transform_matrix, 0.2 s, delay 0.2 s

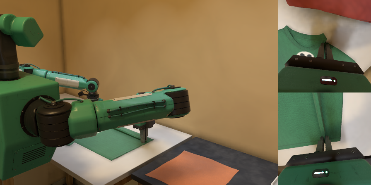R 628 -111 15, 1 1 -100, 100 0 1, 7. L 628 274 14, 0 0 -100, 100 0 0, 7. Base. Camera -361 -970 631, 71 64 -28, 67 -74 1
right matrix: -0.005 1.000 0.007 0.628 1.000 0.005 0.007 -0.111 0.007 0.007 -1.000 0.015; gripper: 0.007
left matrix: -0.003 1.000 -0.003 0.628 1.000 0.003 0.000 0.274 0.000 -0.003 -1.000 0.014; gripper: 0.007
base: 0.000 0.000 0.000

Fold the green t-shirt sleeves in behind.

right matrix: -0.005 1.000 0.005 0.628 1.000 0.005 0.008 -0.111 0.008 0.005 -1.000 0.012; gripper: 0.008
left matrix: -0.003 1.000 0.001 0.627 1.000 0.003 0.007 0.274 0.007 0.001 -1.000 0.012; gripper: 0.002
